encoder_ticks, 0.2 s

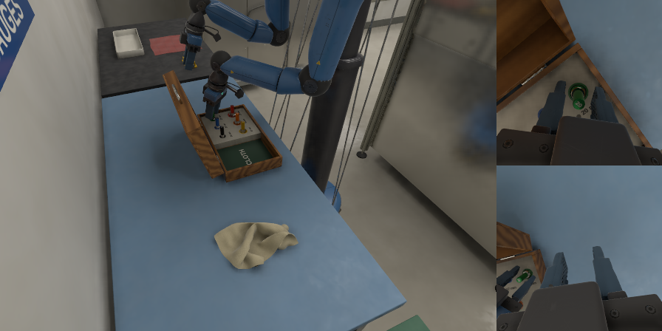R joints 8 -12 132 1 -100 -3, 404 -257 201, 34 -2 -94, -8 -100 0, 36. L joints -47 1 95 0 -80 0, 368 -91 66, 18 -19 -96, -73 -68 0, 36. Torso joints 803. Base. Camera 588 844 691, -27 -67 -69, -93 38 -1
2140,1906,3554,2063,907,2012,36,1515,2056,3131,2048,1133,2046,36,803,0,0,2048

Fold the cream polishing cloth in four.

2140,1906,3555,2063,907,2012,36,1515,2052,3180,2046,1090,2048,36,803,0,0,2048
